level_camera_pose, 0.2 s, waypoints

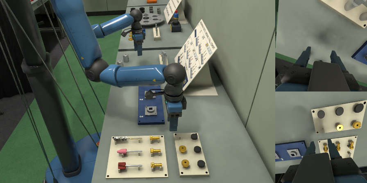R 102 613 654, 0 100 1, 2 1 -100, 44. L -28 618 1336, 0 100 0, 25 0 -97, 69. Base. Camera 707, -3 57 82, 100 5 0
R526653414500600501502501400044 L493654584500600500525500403069 B500500500

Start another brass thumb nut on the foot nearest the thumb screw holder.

R529655401500600500505500400044
